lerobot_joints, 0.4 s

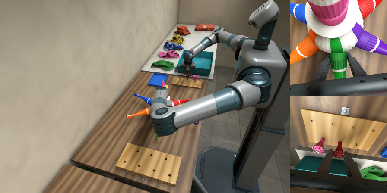R joints 75 70 -99 122 -123 96 -34, 454 -510 85, 0 -47 -89, 100 0 0, 37. L joints 80 39 -102 114 -105 63 1, 537 109 67, 6 -24 -97, -97 -23 0, 56. Torso joints 753. Base. Camera 285 1012 930, 31 -75 -59, -94 -34 -5
{"right_j1.pos": 75.4, "right_j2.pos": 70.3, "right_j3.pos": -98.9, "right_j4.pos": 121.9, "right_j5.pos": -122.6, "right_j6.pos": 96.5, "right_j7.pos": -34.2, "right_grip.pos": 29, "left_j1.pos": 80.3, "left_j2.pos": 38.9, "left_j3.pos": -101.6, "left_j4.pos": 114.1, "left_j5.pos": -105.0, "left_j6.pos": 62.6, "left_j7.pos": 0.9, "left_grip.pos": 43, "t1.pos": 753.1, "forward.pos": 0.0, "left.pos": 0.0, "turn_left.pos": 0.0}

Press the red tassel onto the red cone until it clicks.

{"right_j1.pos": 78.4, "right_j2.pos": 72.6, "right_j3.pos": -92.7, "right_j4.pos": 118.1, "right_j5.pos": -108.6, "right_j6.pos": 88.6, "right_j7.pos": -44.2, "right_grip.pos": 26, "left_j1.pos": 76.9, "left_j2.pos": 38.1, "left_j3.pos": -99.8, "left_j4.pos": 122.5, "left_j5.pos": -116.7, "left_j6.pos": 67.9, "left_j7.pos": 32.6, "left_grip.pos": 38, "t1.pos": 752.8, "forward.pos": 0.0, "left.pos": 0.0, "turn_left.pos": 0.0}
